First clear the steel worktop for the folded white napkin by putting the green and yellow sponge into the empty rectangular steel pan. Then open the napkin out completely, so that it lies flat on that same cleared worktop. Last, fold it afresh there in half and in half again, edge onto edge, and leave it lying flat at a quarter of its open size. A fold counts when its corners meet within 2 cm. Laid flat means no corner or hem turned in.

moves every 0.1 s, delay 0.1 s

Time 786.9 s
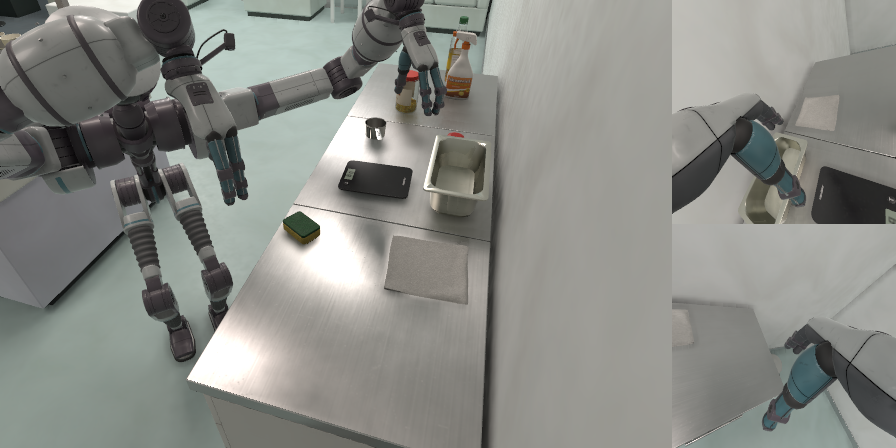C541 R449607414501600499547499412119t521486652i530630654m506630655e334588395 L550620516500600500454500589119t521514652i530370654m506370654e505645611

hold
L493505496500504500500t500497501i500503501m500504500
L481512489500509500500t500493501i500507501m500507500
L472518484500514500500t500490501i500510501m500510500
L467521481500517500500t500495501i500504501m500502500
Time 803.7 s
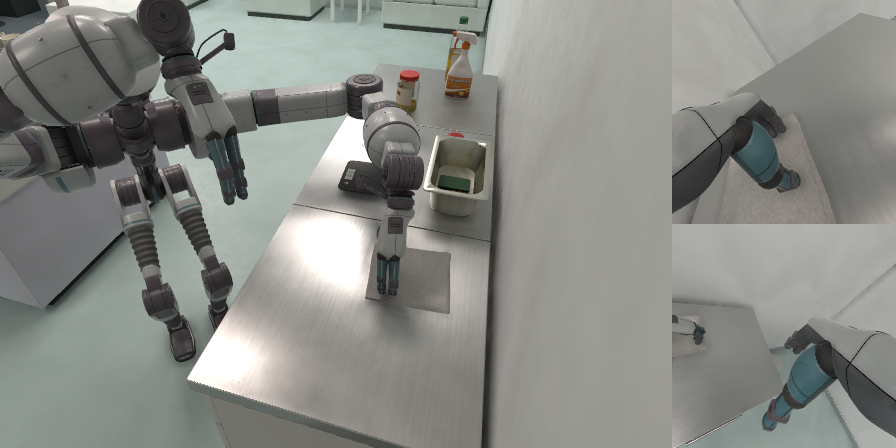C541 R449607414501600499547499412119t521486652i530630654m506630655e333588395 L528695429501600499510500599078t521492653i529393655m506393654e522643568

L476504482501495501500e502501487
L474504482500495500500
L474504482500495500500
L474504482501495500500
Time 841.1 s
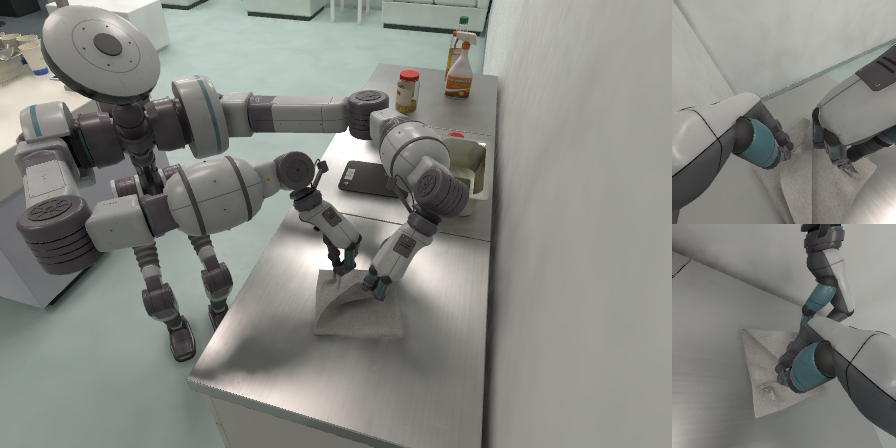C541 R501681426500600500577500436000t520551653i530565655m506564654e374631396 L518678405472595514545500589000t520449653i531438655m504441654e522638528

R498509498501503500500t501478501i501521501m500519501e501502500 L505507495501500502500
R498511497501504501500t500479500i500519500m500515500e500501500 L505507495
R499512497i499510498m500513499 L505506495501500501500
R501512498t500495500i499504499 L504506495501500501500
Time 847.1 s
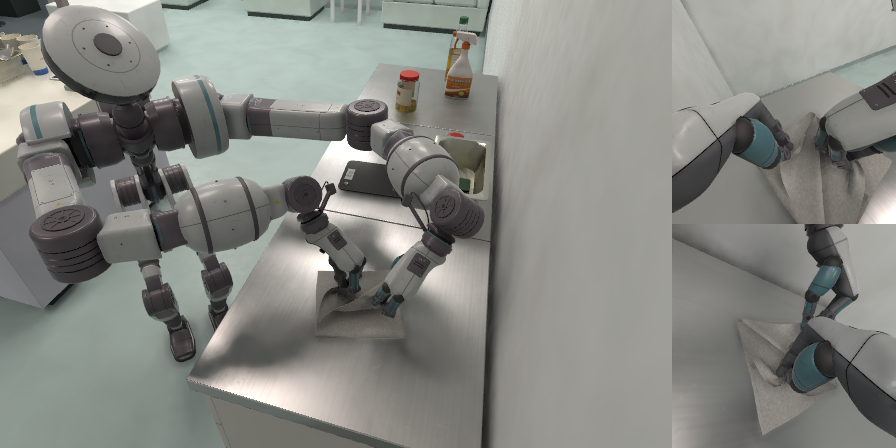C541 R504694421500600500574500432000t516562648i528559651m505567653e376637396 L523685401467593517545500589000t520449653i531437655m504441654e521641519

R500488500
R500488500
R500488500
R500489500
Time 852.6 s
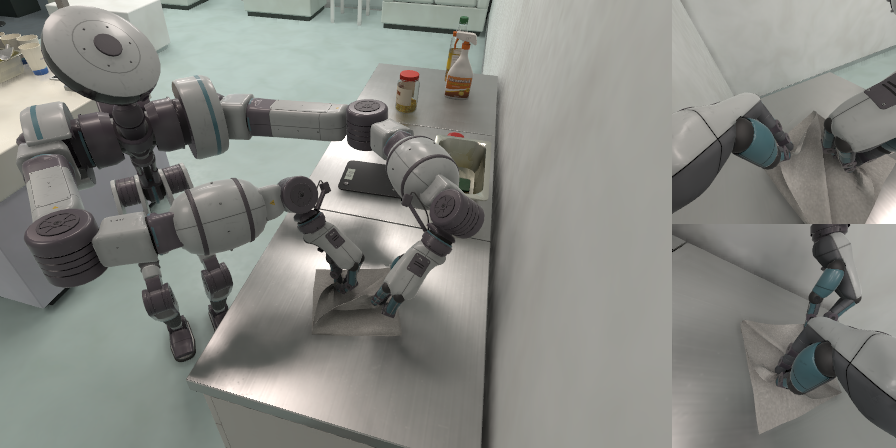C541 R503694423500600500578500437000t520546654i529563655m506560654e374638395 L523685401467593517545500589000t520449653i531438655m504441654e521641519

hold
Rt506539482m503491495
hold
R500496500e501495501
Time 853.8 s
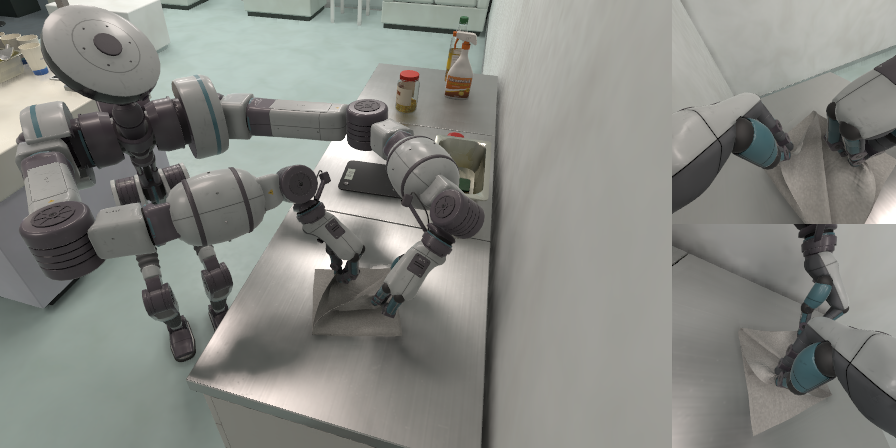C541 R503686423500600500578500437000t521546654i530561654m510559654e374634395 L523685401467593517545500589000t520449653i531437655m504441654e521641519

hold
R497493499500497500500 L501491501499500499500
R494486499500494500500 L503481503498500497500
R491480500500492500500 L503475504498500496500
R490479500500492500500e487489494 L503474504498500496500
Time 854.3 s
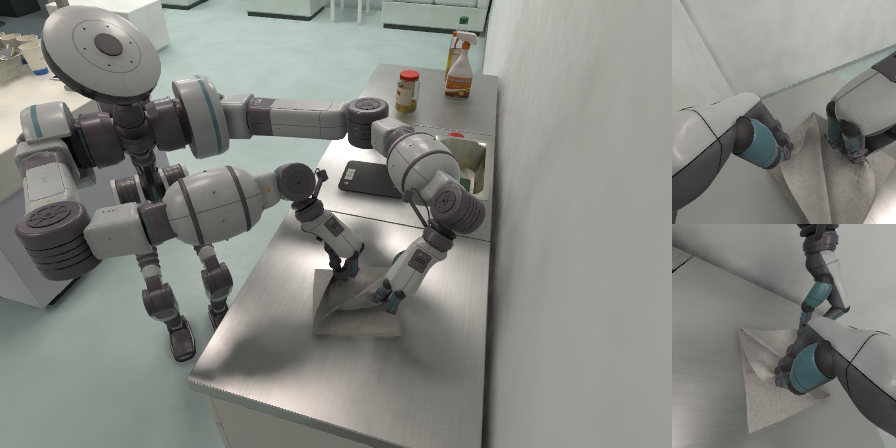C541 R502684423500600500581500441000t521546654i530561654m510559654e372633394 L524681401469594515545500589000t520449653i531437655m504441654e521639521

R491480499500492500500 L503474504498500496500
R491480499500491500500 L502475506498500496500
R490480499500491500500 L500474508498499496500
R490480498500491500500 L498471511498497496500e502491518
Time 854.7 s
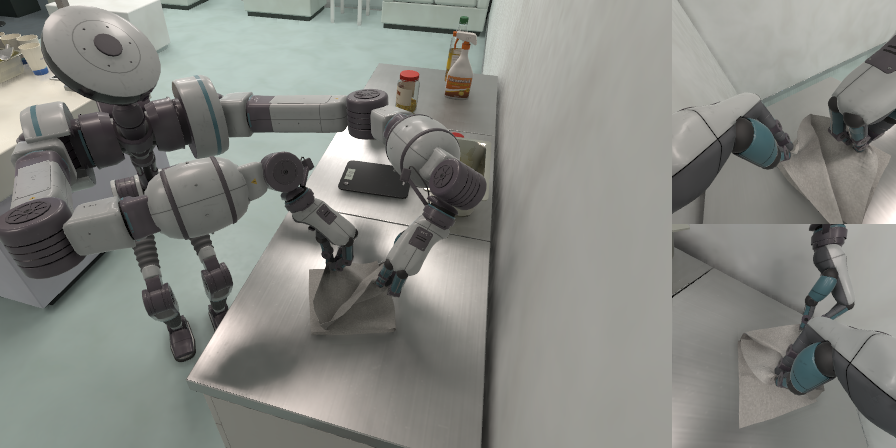C541 R498675423500600500587500451000t521546654i530561654m510559654e367629392 L525670403475596512545500589000t520449653i531437655m504441654e521634524

R489479497501491500500 L494467517498495495500e502490527
R489479496501491500500 L492465521498493495500e502490533
R485477495500489500500 L490464524498492495500
R482473492500486500500 L489464524499492495500
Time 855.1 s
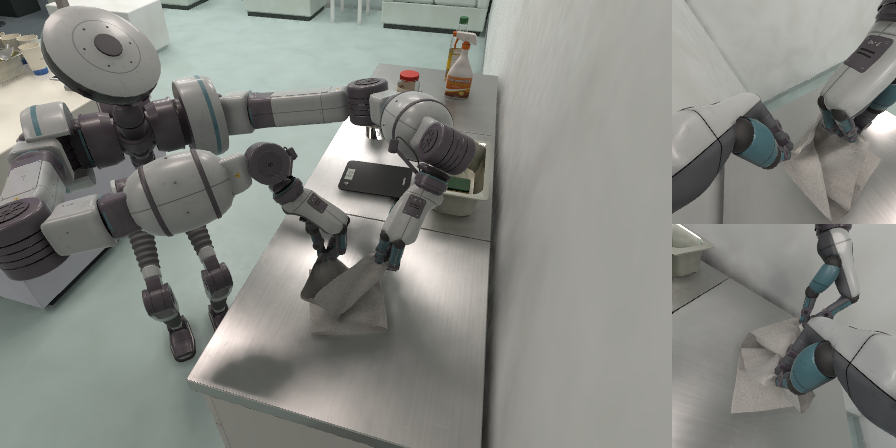C541 R494666422500600500593500464000t521546654i530561654m510560654e361627389 L524657410481598508538500593000t520449653i531437655m504441654e522630535

R480472489500485500500 L487464524499492495500
R479471487500485500500e478496492 L486465523498492496500t506469485
R479472488501485500500e479495493 L484467523498492496500
R479472488501485501500 L481469524499491496500
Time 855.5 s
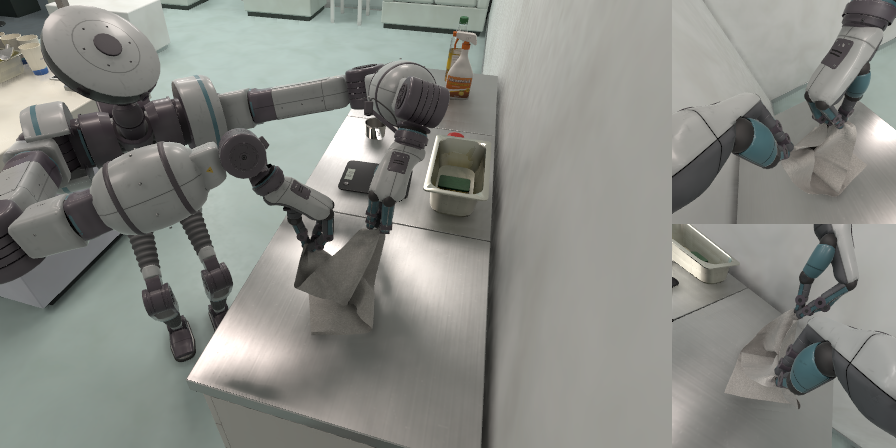C541 R485654417501600499599499484000t521546654i530561654m510560654e352625386 L519641420488599503526500597000t520446652i531439655m504441654e522625548

R479472487500485501500 L477470523500491497500
R478472488500485500500 L474472522500492498500
R478472487501485500500 L473474521501492498500e498496513
R479471487501485501500 L471475520501492498500
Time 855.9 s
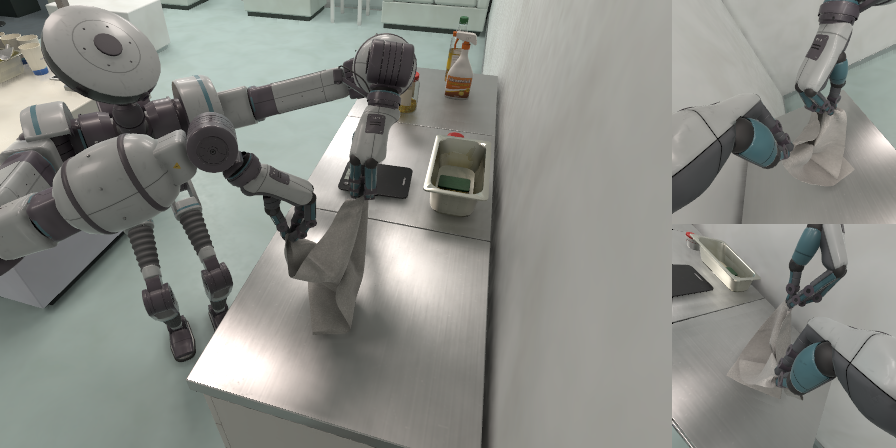C541 R476642413501600499600499507000t521546654i530561654m510560654e345625383 L509628430493600500513501599000t520446652i531439655m503440654e520622558

R480471488500485501500 L470476520500491498500
R480472489500486500500 L469476521500491498500
R480471489500486500500e496493500 L469476521500492498500e498495505
R480470488500486501500e498490502 L468477520501492499500e497491504
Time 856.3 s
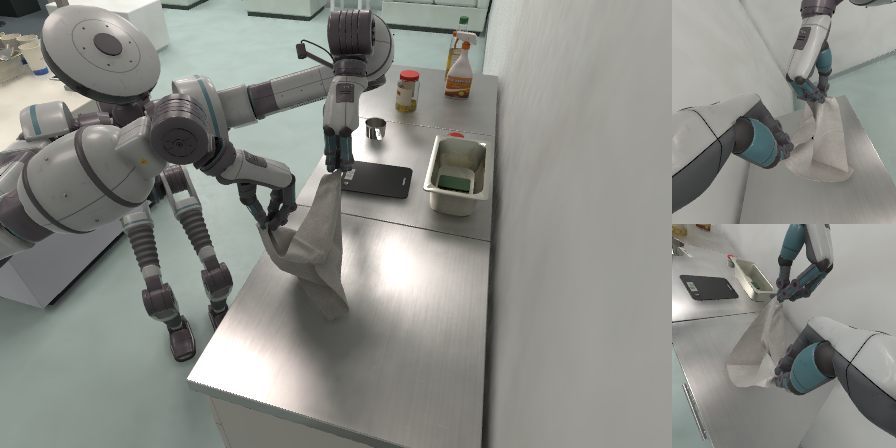C541 R467629407501600500596499529000t521546654i530560654m510560654e341624382 L497618439497600500500500600000t520446652i531439655m503440654e519619563

R481470488500487501500e499491502 L468480519501492499500
R481471489500487501500e501491503 L466481519501492498500
R478472490500486501500e502489503 L465484518500493499500
R476475491500486501500e500492502 L466488516501494500500
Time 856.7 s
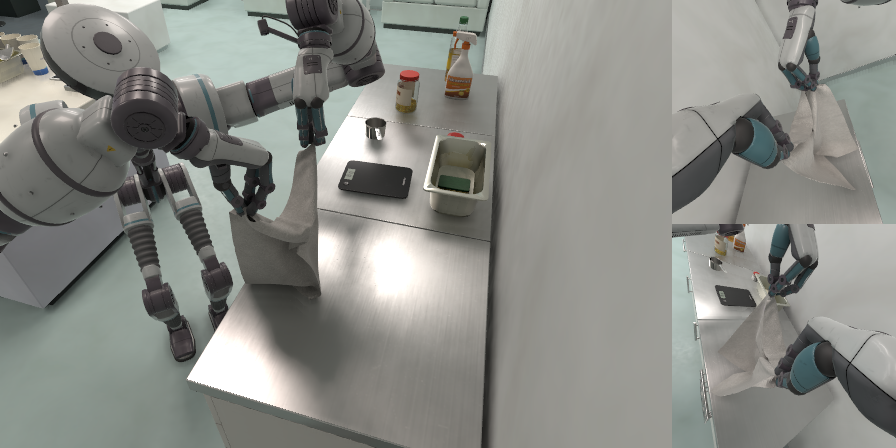C541 R458616403501600500588499548000t521546654i530560654m510560654e340620383 L483609447500600499487500599000t520446652i531439655m503440654e518614564

R475475494500488500500e494490501 L466489513501495500500
R472481498500489501500 L463493513501495500500
R469486501500491501500 L462495514500495501500
R469488504500492501500 L464494513500496501500
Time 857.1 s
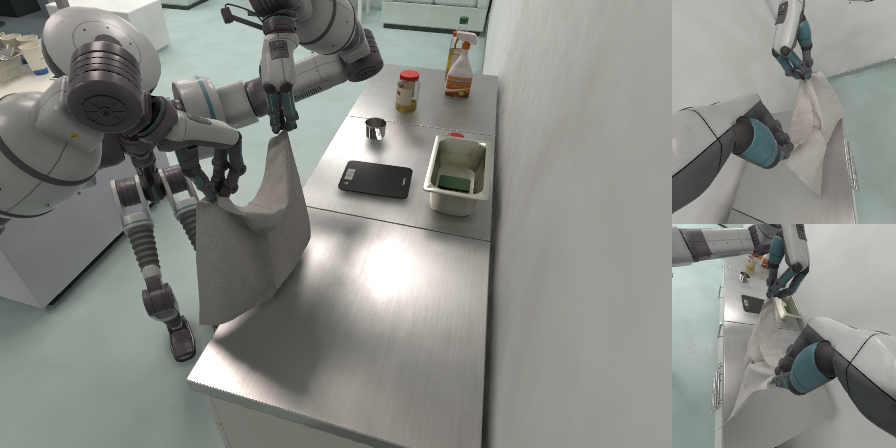C541 R447607400501600500577500564000t520546654i530560654m510560654e338617383 L467605454500600500478500598000t520446652i531439655m503440654e516609563

R469492505500493501500 L464495513501496500500
R469493506500494501500 L465495513501495500500
R473494506501495501500e485500497 L469495511500496500500
R480496504501496501500 L477496508500497501500e496488493
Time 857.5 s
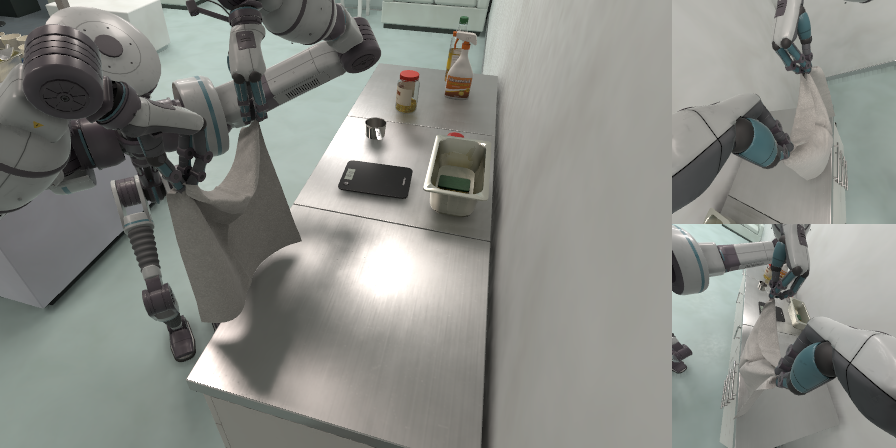C541 R433602402501600499570500572000t520546654i530560654m510560654e331618381 L452603460500600500472500596000t520446652i531439655m503440654e513601562

R491498503500497501500 L488498504
R499501500500499501500
hold
R500500500
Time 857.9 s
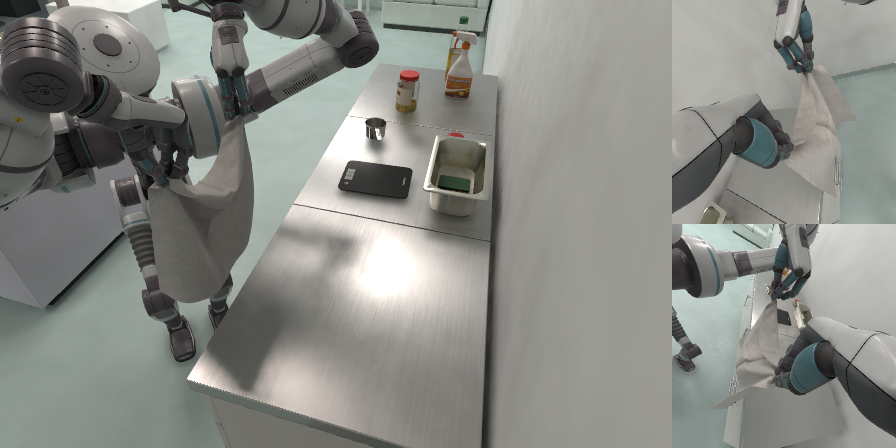C541 R428601403500600500567500575000t520546654i530560654m510560654e328618381 L445601462500600500469500595000t520445652i531439655m503440654e512598560

L499500501
hold
R500500500 L500500500
R500500500
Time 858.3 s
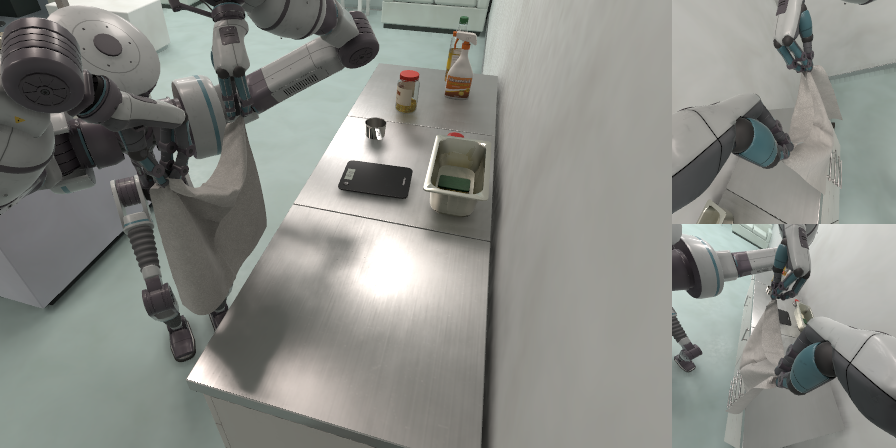C541 R427601403500600500567500575000t520546654i530560654m510560654e328618381 L445602462500600500469500595000t520445652i531439655m503440654e512598560

hold
hold
hold
hold
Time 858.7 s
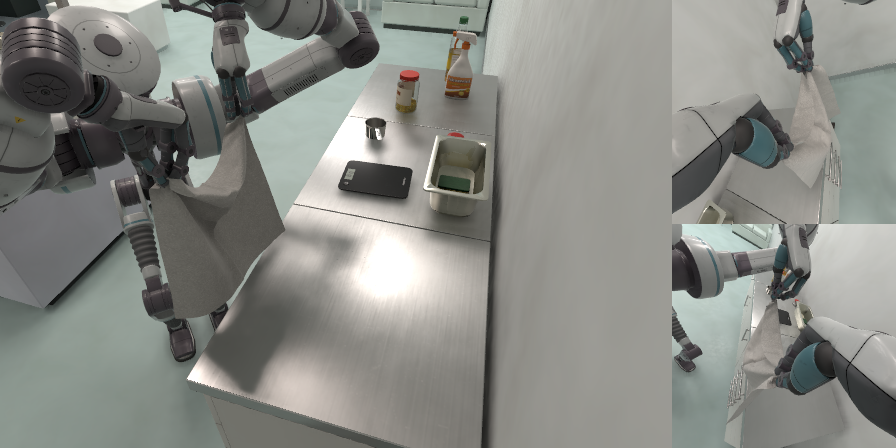C541 R427601403500600500567500575000t520546654i530560654m510560654e328618381 L445602462499600500469500595000t520445652i531439655m503440654e512598560

hold
hold
hold
hold
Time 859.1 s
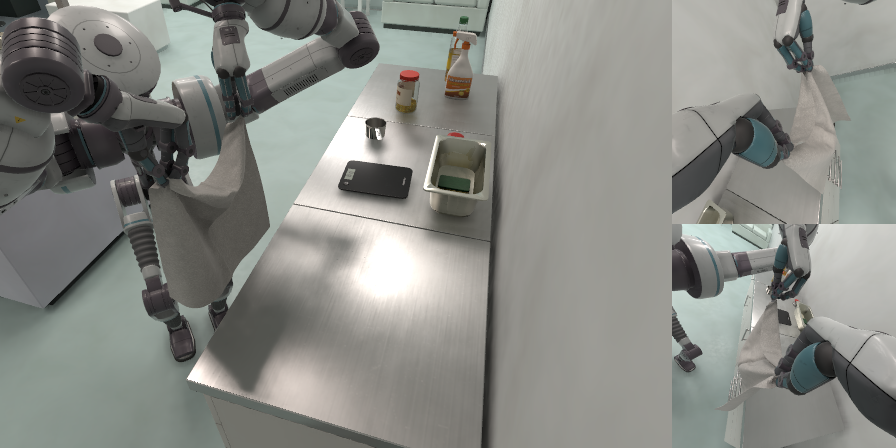C541 R427601403500600500567500574000t520546654i530560654m510560654e328618381 L445602462499600500469500595000t520445652i531439655m503440654e512598560

hold
hold
hold
hold
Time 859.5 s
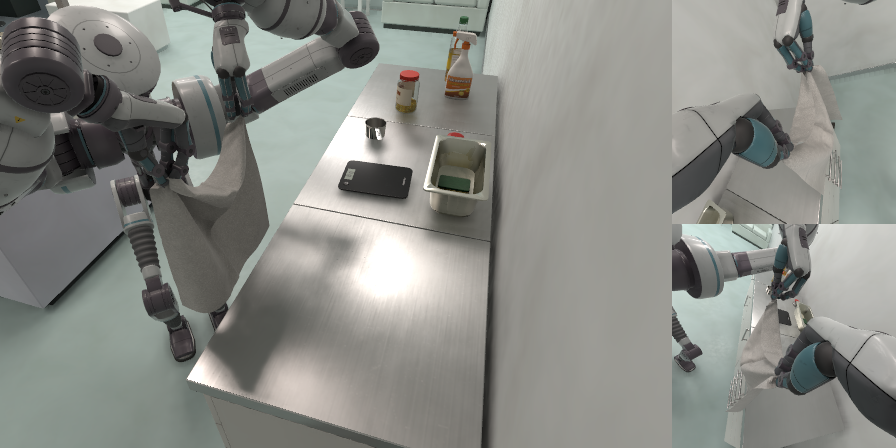C541 R427601403500600500567500574000t520546654i530560654m510560654e328618381 L445602462499600500469500595000t520445652i531439655m503440654e512598560

hold
hold
hold
hold
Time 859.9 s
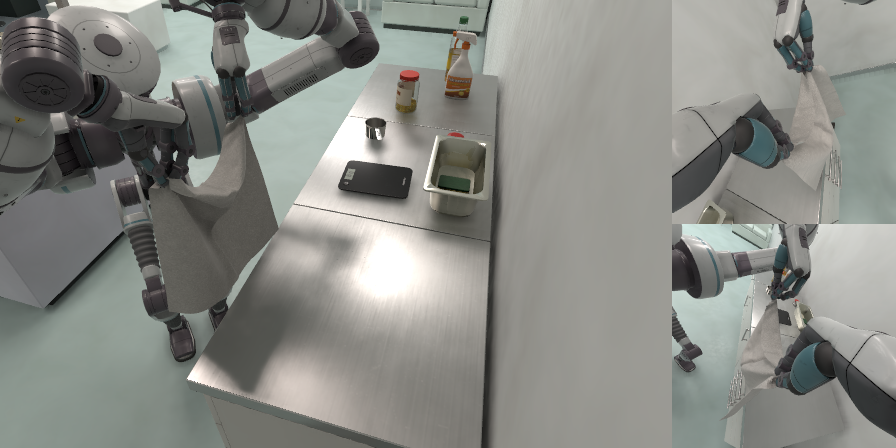C541 R427601403500600500567500574000t520546654i530560654m510560654e328618381 L445602462499600500469500595000t520445652i531439655m503440654e512598560

hold
hold
hold
hold
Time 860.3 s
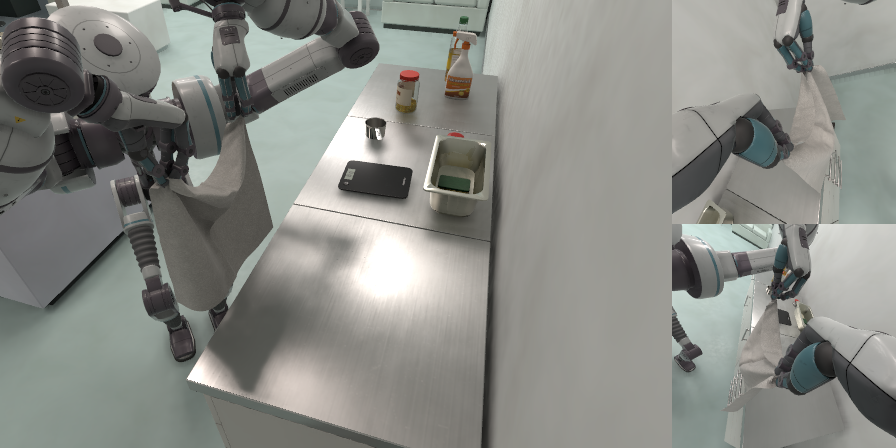C541 R427601403500600500567500574000t520546654i530560654m510560654e328618381 L445602462499600500469500595000t520445652i531439655m503440654e512598560

hold
hold
hold
hold
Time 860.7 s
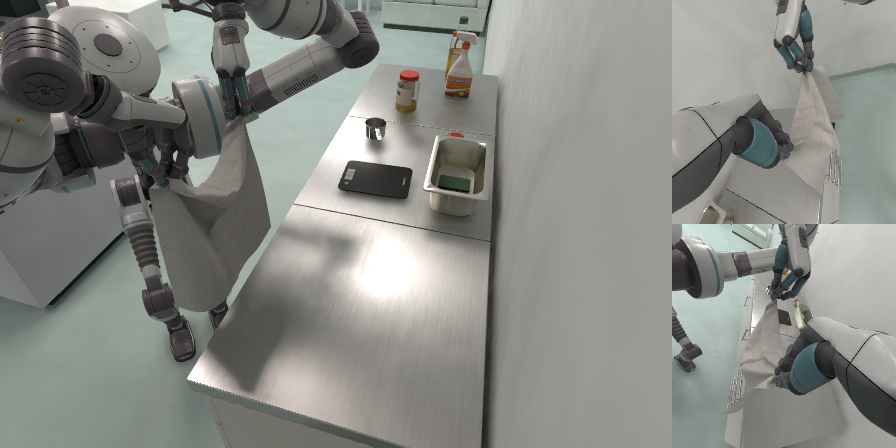C541 R427601403500600500567500574000t520546654i530560654m510560654e328618381 L445602462499600500469500595000t520445652i531439655m503440654e512598560

hold
hold
hold
hold
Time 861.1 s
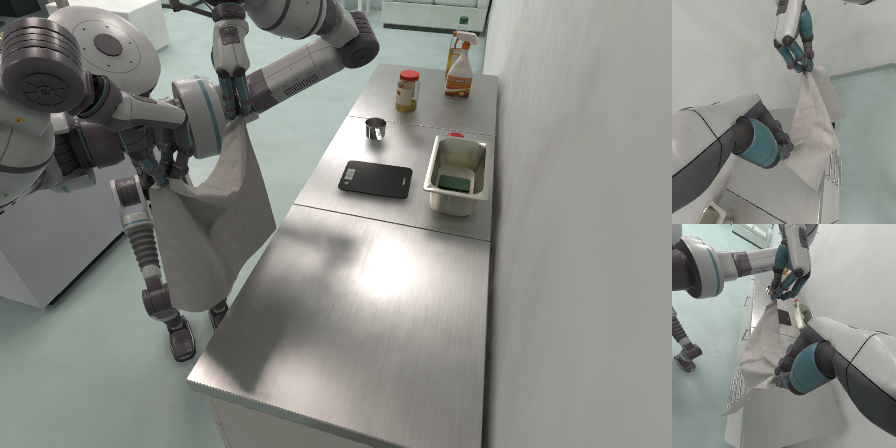C541 R427601403500600500567500574000t520546654i530560654m510560654e328618381 L445602462499600500469500595000t520445652i531439655m503440654e512598560

hold
hold
hold
hold
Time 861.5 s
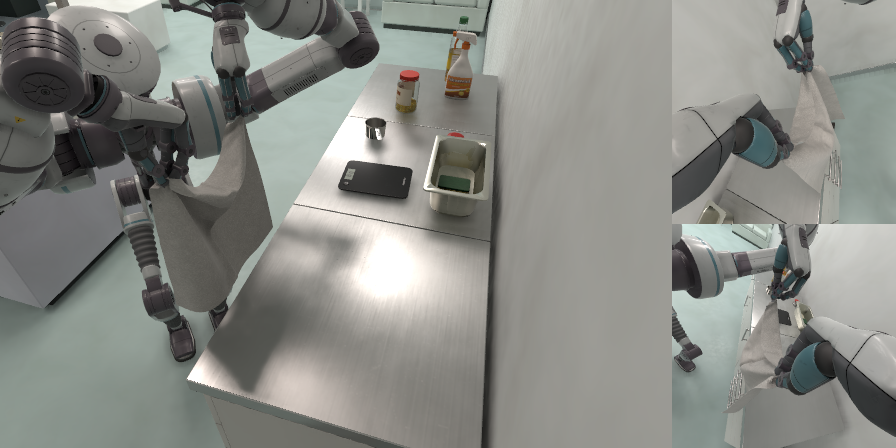C541 R427601403500600500567500574000t520546654i530560654m510560654e328618381 L445602462499600500469500595000t520445652i531439655m503440654e512598560

hold
hold
hold
hold
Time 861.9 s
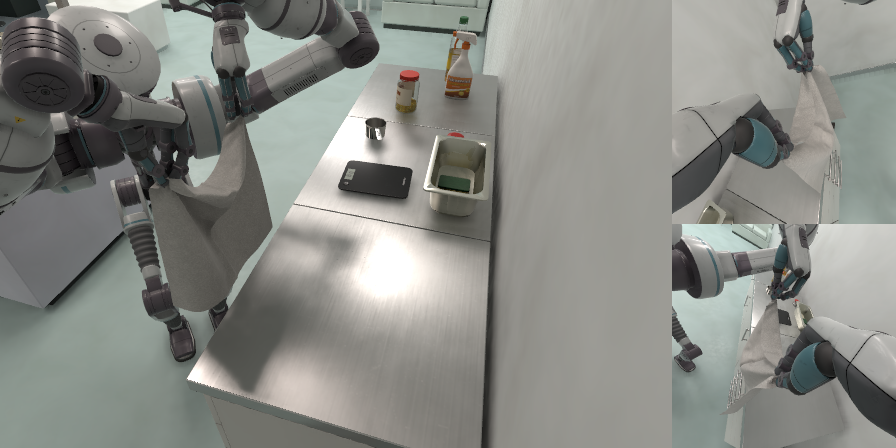C541 R427601403500600500567500574000t520546654i530560654m510560654e328618381 L445602462499600500469500595000t520445652i531439655m503440654e512598560

hold
hold
hold
hold
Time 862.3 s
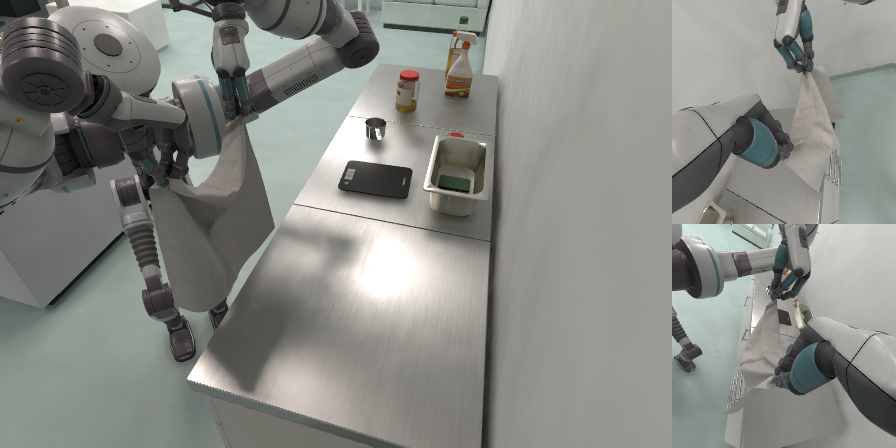C541 R427601403500600500567500574000t520546654i530560654m510560654e328618381 L445602462499600500469500595000t520445652i531439655m503440654e512598560

hold
hold
hold
hold
R499508499500495500500 L500508501500496500500
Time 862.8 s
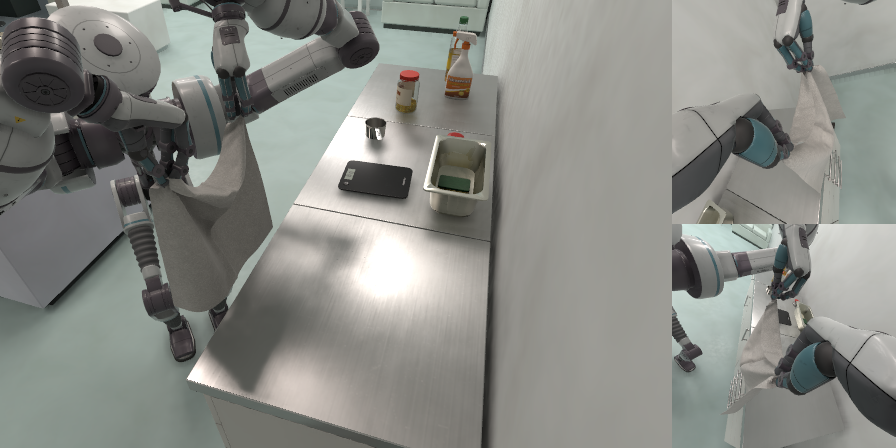C541 R427601403500600500567500574000t520546654i530560654m510560654e328618381 L445602462499600500469500595000t520445652i531439655m503440654e512598560

R499516497500490500500 L500516503500492500500
R499522496500487500500 L500522504500491499500
R498523496500486500500 L501523503500490499500
R498524497500485500500e506515498 L500523504500490500500e502504500
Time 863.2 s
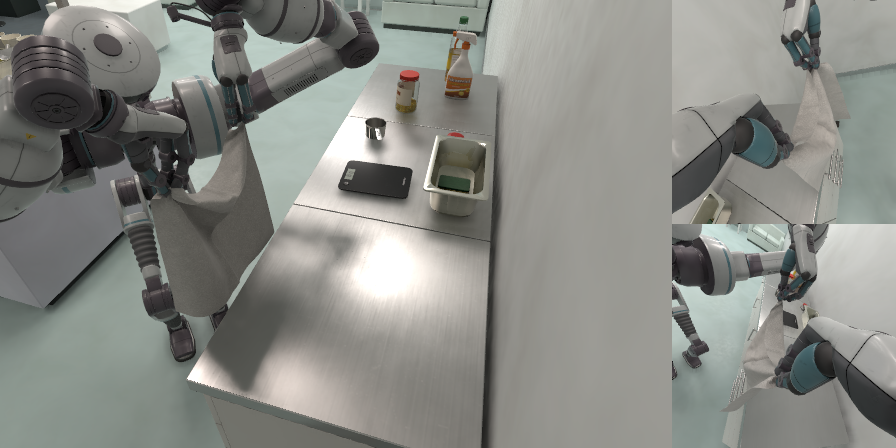C541 R427607402500600500557500582000t520546654i530560654m510560655e329623380 L445607463500600500460500592000t520445652i531439655m503440654e512599562

R498523497500485500500e504511499 L500523504500490500500
R498523497500486500500e501508499 L500524504500490500500
R498523497500486501500e500504499 L500524504500489500500
R498524496500486501500e502505499 L500523505501489500500e501503498
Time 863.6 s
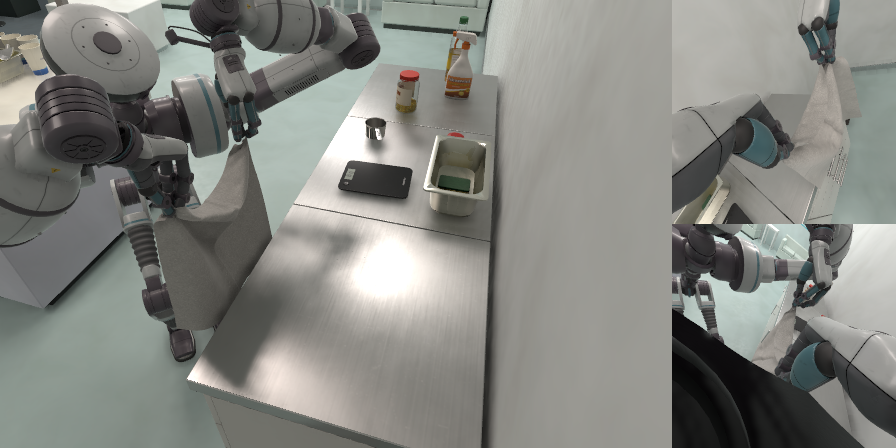C541 R426617401501600500538500592000t520546654i530560654m510560655e331629379 L446617465500600499447501585000t520445652i531439655m503440654e513600562

R498522496500486500500e500503500 L500522504501490500500
R498519497500486500500e499498500 L500520503500491500500
R497520498500488500500e501503500 L499520504500492500500
R500512498500493500500 L500511503
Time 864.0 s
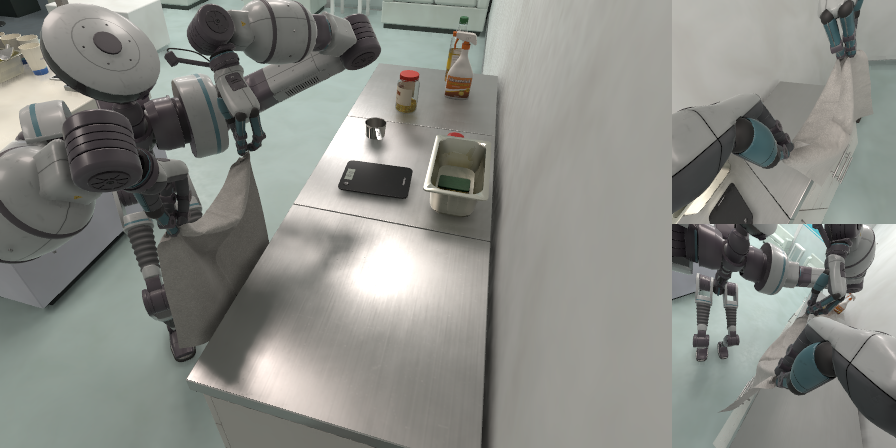C541 R425627399500600500518500598000t520546654i530560654m511560655e330630379 L446627466500600500435500576000t520445652i531439654m503440654e513600561

R501502499
R499503501500500501500 L499502501
hold
R500499500
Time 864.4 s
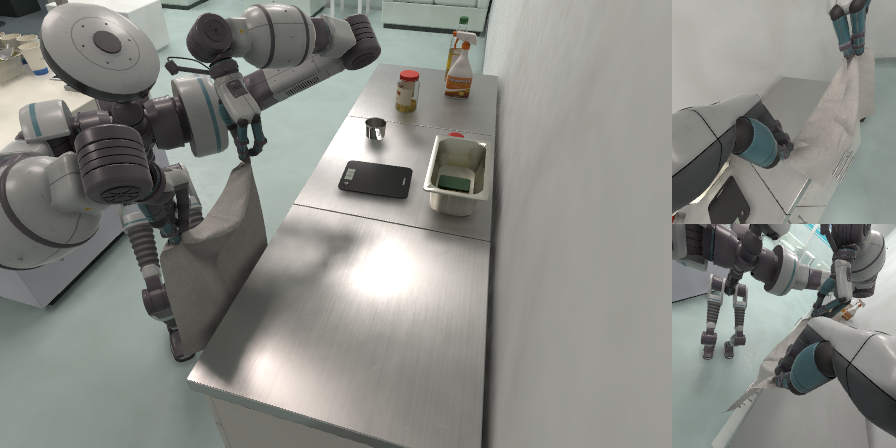C541 R425630399500600500512500599000t520546654i530560654m511560655e331631379 L446630467500600500432500573000t520445652i531439655m503440654e513600561

hold
hold
hold
L500500500500499500500
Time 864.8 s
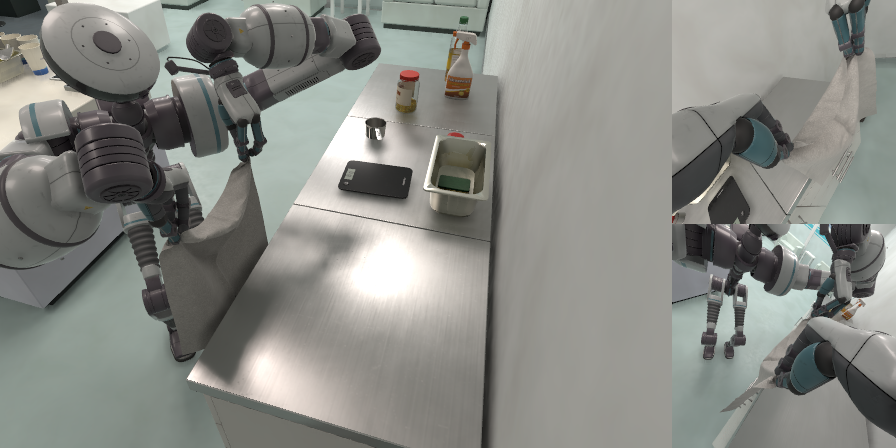C541 R425630399500600500512500599000t520546654i530560654m511560655e331631379 L446630467500600500432500573000t520445652i531439655m503440654e513600561

hold
hold
hold
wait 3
R510505496500500498500e501495501 L511504498
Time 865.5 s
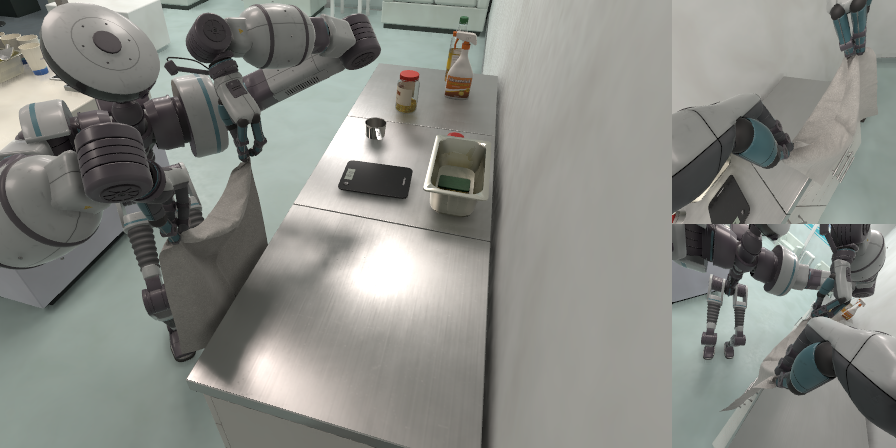C541 R425630399500600500512500599000t520546654i530560654m511560655e331631379 L446630467500600500431500573000t520445652i531439655m503440654e513600561

R520510492500500497500e506491502 L522509495500499500500
R527513490499500496500e510493503 L529513494
R529513489499500496500 L531514494500498500500
R528512488499500495500 L531513494
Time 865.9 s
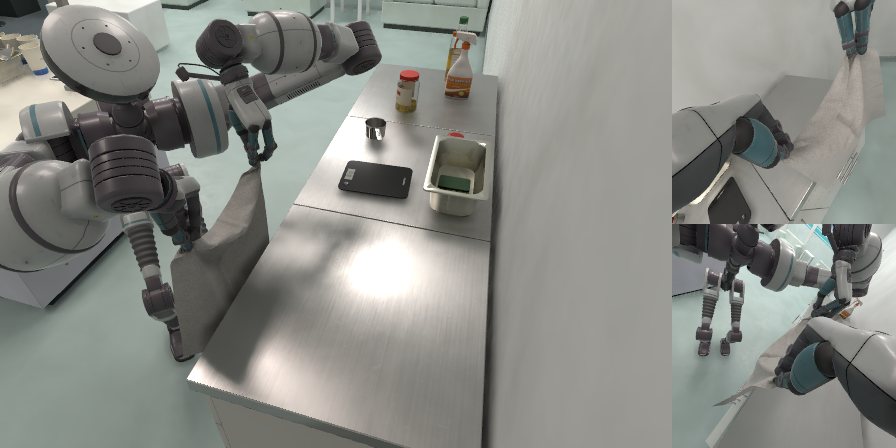C541 R432634396504600500512500599000t520546654i530560654m511560655e334629380 L453634465500600500431500572000t520445652i531439655m503440654e515606564

R528516489499501495500 L530516494500497500500
R531515488499502494500 L533516492500496500500e504523510
R533517489499502494500e518506504 L535517491499496499500e504524509
R534518489498502494500e517506505 L536517491499496499500
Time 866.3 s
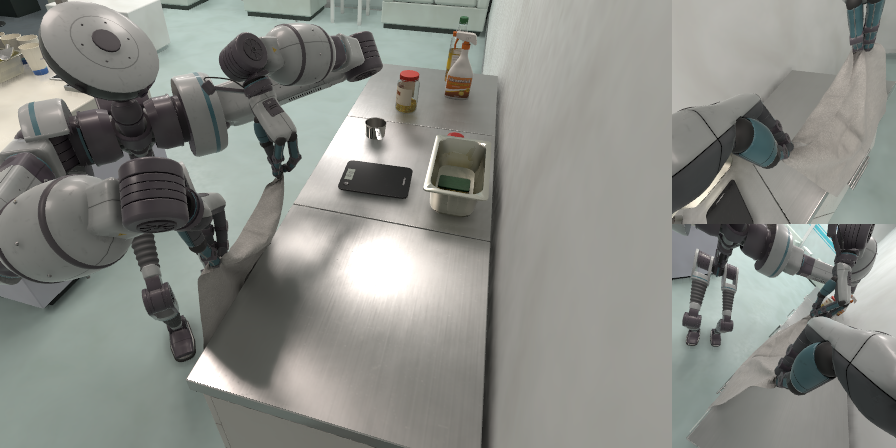C541 R445639391511599499513500599000t520546654i530560654m511560655e342631382 L467640462499600500428499569000t520445652i531439655m503440654e517614569

R534516489498502494500e518506506 L535516490500496499500
R533517490499503493500e517507505 L534517491500496500500
R533518489499503493500 L534518490499496500500
R534517488498502493500 L535517489499496499500
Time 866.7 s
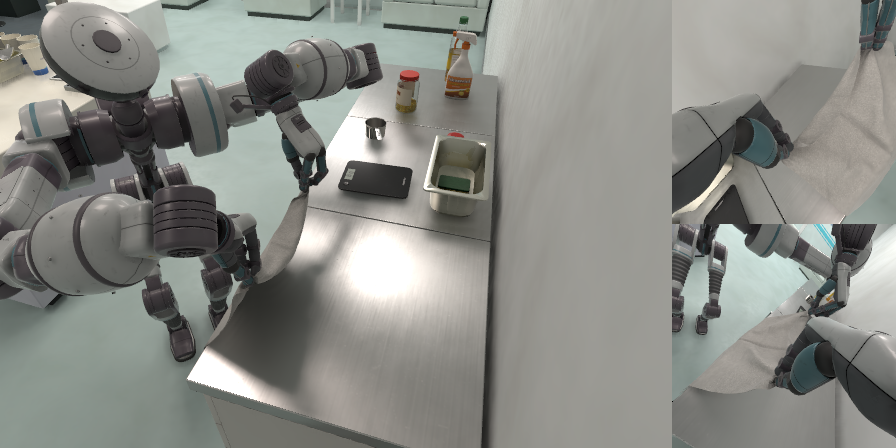C541 R460647386519598497516500599000t520546654i530560654m511560655e350634384 L482647458499600501424499565000t520445652i531439655m503440654e518622573

R534518489498503494500 L536517490500496499500
R535517490498504494500 L535517490500497499500
R535516490498504493500 L535517490499496500500
R534516489497505493500 L535517490499496500500
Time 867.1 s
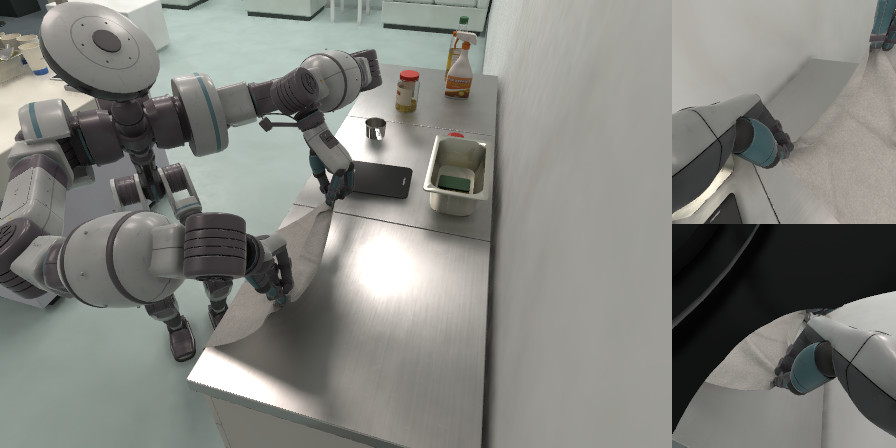C541 R475654381527596495521500598000t520546654i530560654m511560655e360637387 L497654454500600501420499560000t519445652i531439655m503440654e518626575

R534516490497506494500e516503508 L535516490499496499500
R535517490498507494500e517504509 L535516490499496499500
R535516490497507494500e518505510 L535516490500496499500
R535517490497507494500e519507511 L535516489500496499500
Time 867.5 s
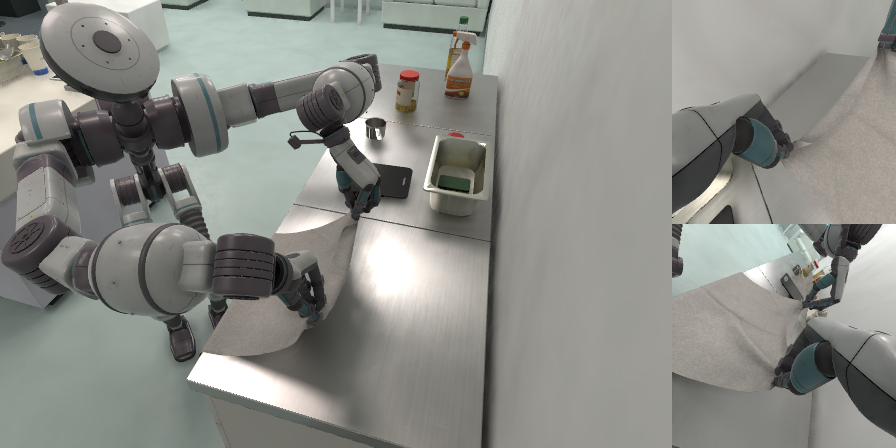C541 R490661377534593489528500596000t520546654i530560654m511560654e369639392 L513662449499600500417499555000t519445652i531439654m503440654e519629575

R535516490497507494500e519504512 L535516489499496499500
R535517490498507494500e518498513 L535516489499496500500
R535516491497507494500e519495514 L535516490499497500500
R535516490497507494500e521493517 L535516490499497499500
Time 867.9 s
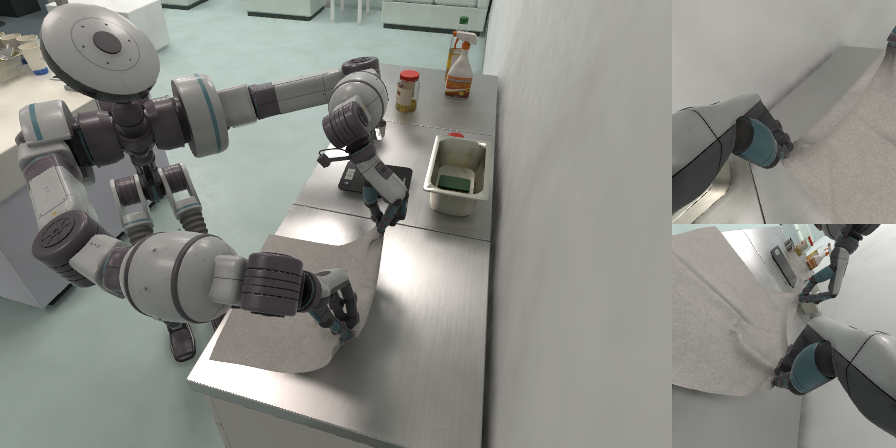C541 R506669372540590483538501593000t520546654i530560654m510560654e378640398 L528669445499600500414499550000t519445652i531439654m503440654e520630573

R534516490498507494500e523495519 L534515490499496499500
R529513491498506494500e522500518 L529513491500496499500
R522510493498504496500 L522510493
R512504496498503497500 L511504495499499499500
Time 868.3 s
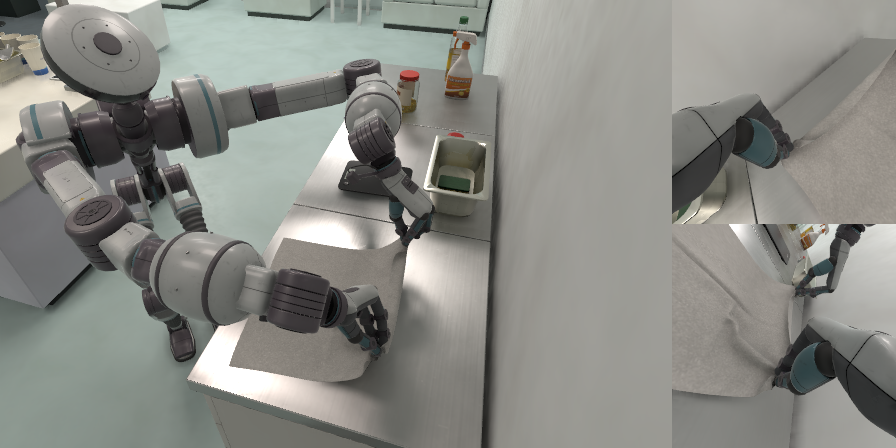C541 R520675368545586477546500589000t521546654i530560654m510560654e389639406 L543676441499600500411499546000t519445652i531439654m503440654e520631569

hold
hold
R500500500
hold
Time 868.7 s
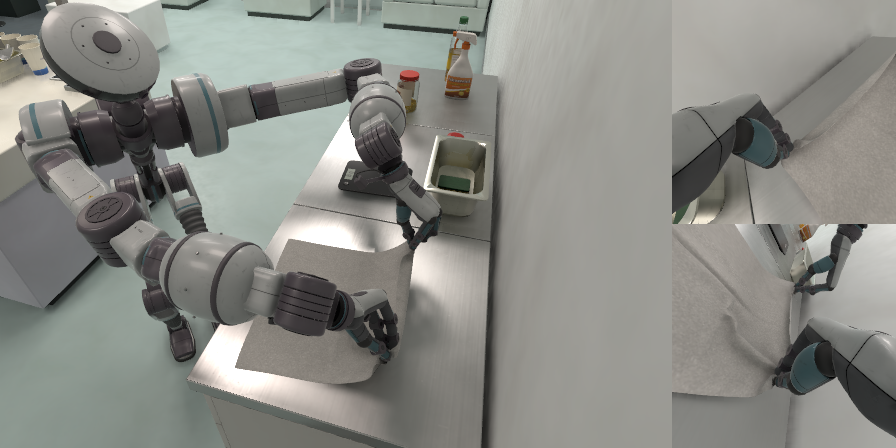C541 R523676367547585474548500588000t521546654i530560654m510560654e392639408 L546676440500600500411500545000t519445652i531439654m503440654e521631568

hold
R501500500
R501500499
hold
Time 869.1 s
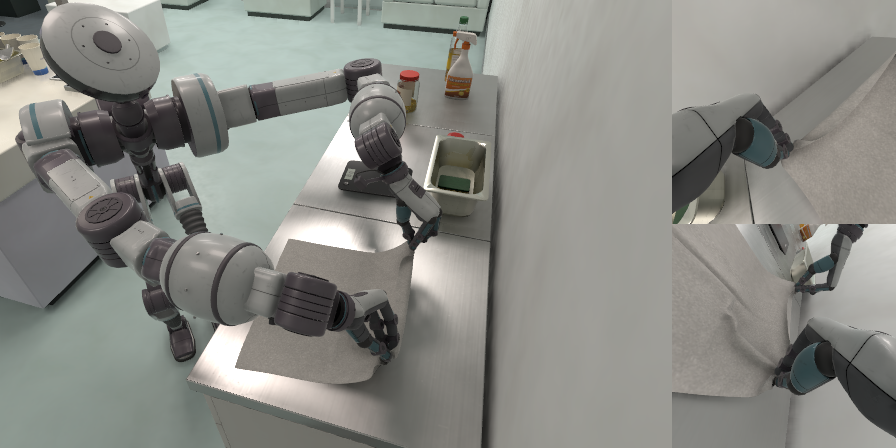C541 R523676367547585474548500588000t521546654i530560654m510560654e392639409 L546677440500600500411500545000t519445652i531439654m503440654e521631568

L501500500
hold
hold
hold
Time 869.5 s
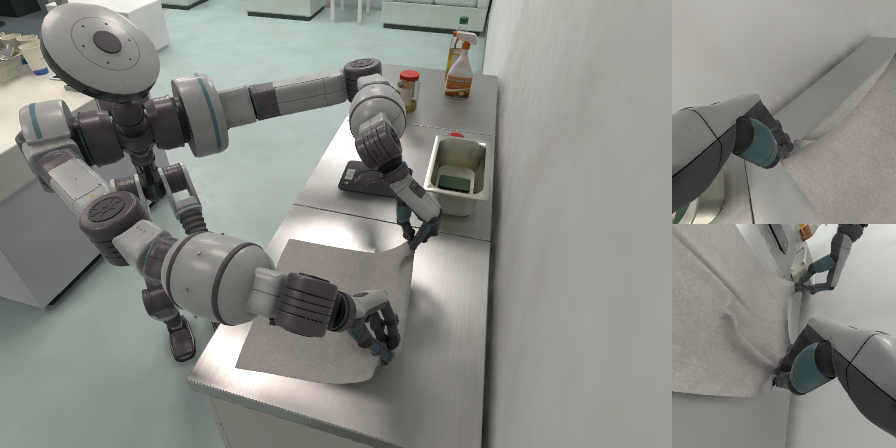C541 R523676367547585474548500588000t521546654i530560654m510560654e393639409 L546677440500600500411500545000t519445652i531439654m503440654e521631568

R503507499500501500500 L503508500500498500500
R506514498500502499500 L506516499500496500500
R508519498500503499500 L508521498500496500500
R507519496499503499500 L507520498500496500500
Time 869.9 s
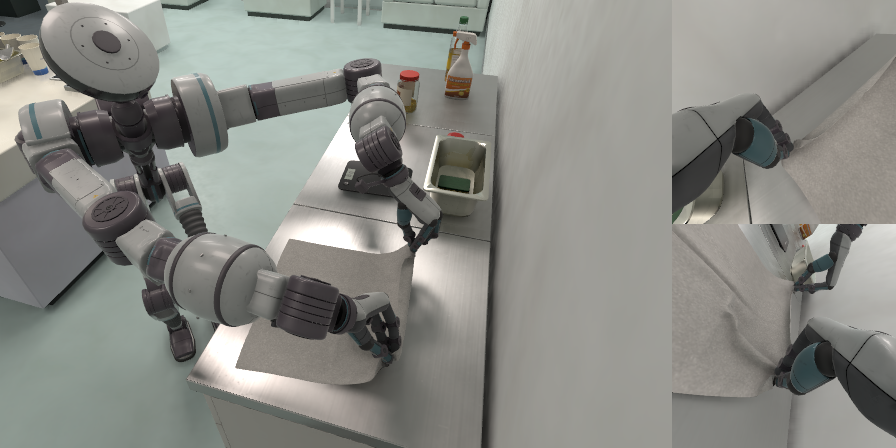C541 R524679366547584474549500587000t521546654i530560654m510560655e394641410 L547680440500600500409500542000t519445652i531439654m503440654e521631568

R506517498499503499500 L506518499500495500500
R505514499500503500500 L505516499500495500500e502506493
R505513499500503500500 L504515499500496500500e501504494
R505513499500503500500e501506502 L504515499500495500500e502502495
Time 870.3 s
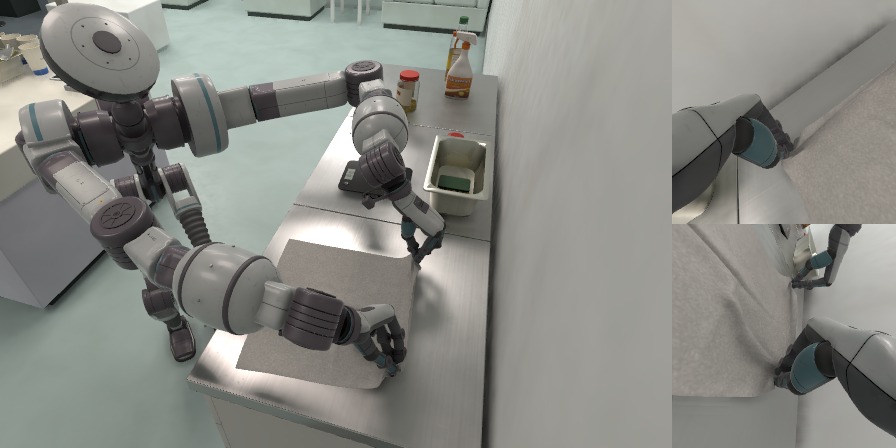C541 R527686365546584471553500585000t521546654i530560654m510560655e396644412 L550688439500600500407500536000t519445651i531439654m503440654e521632566

R503513498500503500500 L503512499500495500500
R503508499500503499500 L502510499500496500500
R501507500 L501507501500497500500
L501502500
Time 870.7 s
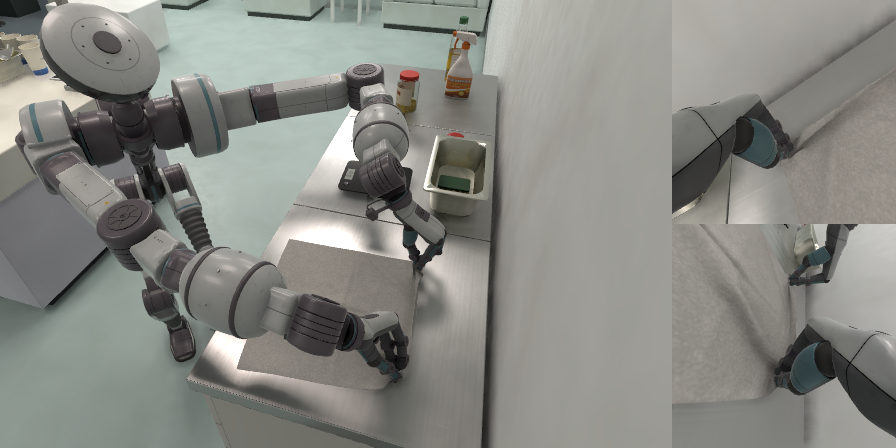C541 R529692365545584469557500582000t521546654i530560654m511560655e396647413 L551693438500600500405500530000t519445651i531439654m503440654e522633563

hold
L500500500
hold
hold
hold
